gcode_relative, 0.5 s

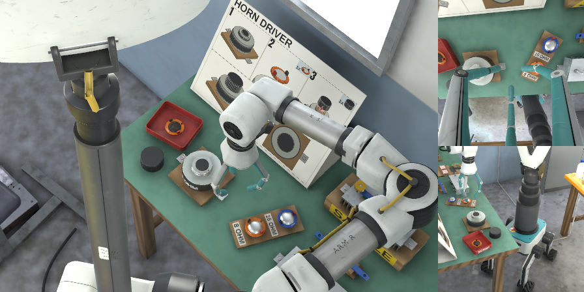R 476 -138 109, 2 0 -100, -93 -37 -2, 56, tips 0 -34 200, 29 17 200, -29 17 200. Camera -304 -195 1630, 50 6 -87, 19 -98 3

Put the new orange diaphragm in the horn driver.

G91 G1 X-44.8 Y-47.9 Z-41.2 A-0.2 B0.1 C4.0 S55.3
